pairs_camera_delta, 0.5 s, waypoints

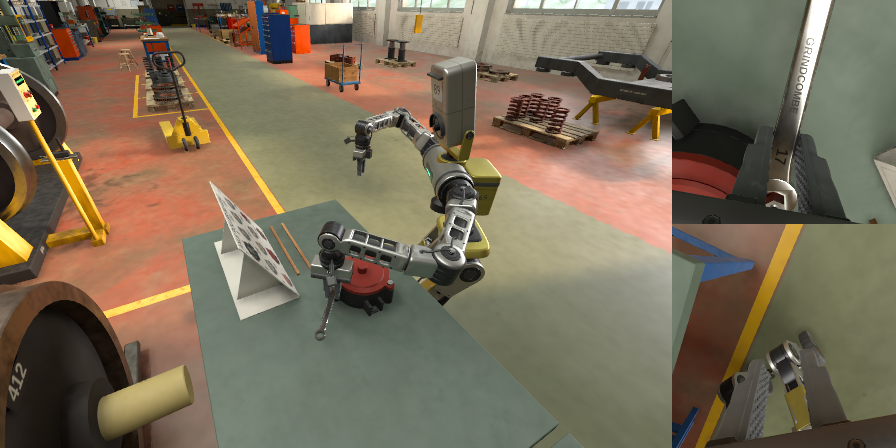R 119 -249 1475, 0 82 58, 42 -52 74, 26. L -10 203 904, 0 83 56, -97 -13 19, 19. Base. Camera 774, 0 -82 -58

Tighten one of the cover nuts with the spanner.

R: position x=+0 y=+0 z=+1 | L: position x=-9 y=-8 z=+10 rotation rx=+0.5 ry=+8.8 rz=+6.2 grip=-11 | base forward=+0 left=+0 turn_left=+0.0
